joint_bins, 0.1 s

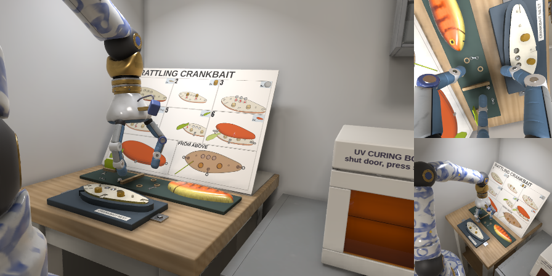R joints -21 27 -50 106 16 61 -126, 440 -153 54, -12 -7 -99, -2 100 -7, 72, tips 0 -44 146, 38 22 146, -38 22 146. Torso joints 449. Camera -202 -135 229, 95 -26 -18, -26 -97 4

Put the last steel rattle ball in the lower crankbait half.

128 125 132 128 127 126 120 122 128 131 126 126 127 125 130 127 126 128
